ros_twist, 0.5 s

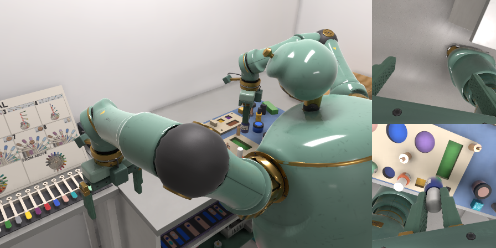R 426 -151 167, 0 0 -100, 50 -87 0, 20. L 328 437 217, 0 0 -100, 0 -100 0, 110. Base. Camera -184 672 745, 64 -56 -52, -66 -75 0

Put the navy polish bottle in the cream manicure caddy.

right_twist: {linear: {x: -0.063, y: 0.194, z: -0.034}, angular: {x: 0.00, y: 0.00, z: 0.14}}
right_gripper: {position: 0.000}
left_twist: {linear: {x: 0.000, y: 0.000, z: 0.000}, angular: {x: 0.00, y: 0.00, z: 0.00}}
left_gripper: {position: 0.110}
cmd_vel: {linear: {x: 0.000, y: 0.000}, angular: {z: 0.000}}
